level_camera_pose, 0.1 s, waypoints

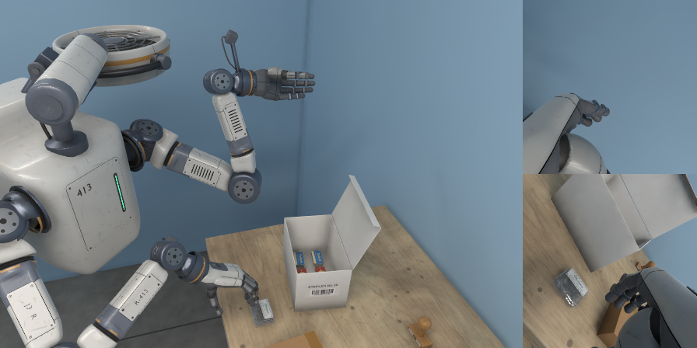R -68 770 593, 20 96 -20, 88 -9 46, 58, tips 15 10 125, 21 84 125, 4 84 125, -12 84 122, -28 86 109. L 111 347 929, 98 -8 -20, -21 -40 -89, 96, tips 15 12 123, 21 -106 124, 4 -106 125, -13 -107 122, -28 -104 102. Camera 891, 0 56 83, 100 0 0
R483692398520596480588491546058t500500500i500500500m500500500r500500500l500500500 L528587482598492480479460411096t500500500i500500500m500500500r500500500l500500500

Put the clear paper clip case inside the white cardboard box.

R473687378519596479588492546058
